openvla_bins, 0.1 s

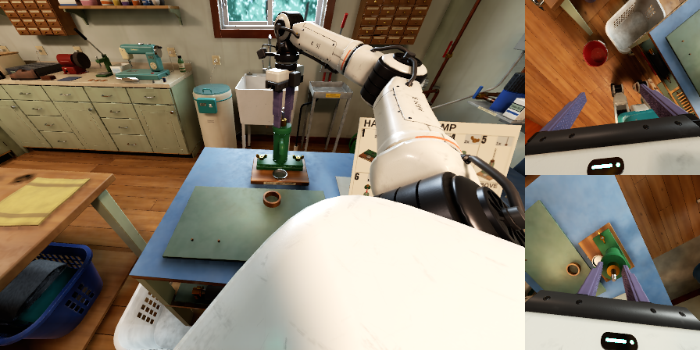R 69 -187 657, 0 76 65, 68 -48 56, 45. L -310 195 85, 0 76 65, 57 -53 62, 128. Base. Head -55 40. Camera 492, 0 -76 -64

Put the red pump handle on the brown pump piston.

128 125 126 128 128 128 90 128 128 128 128 128 128 255 128 128 128 128 128
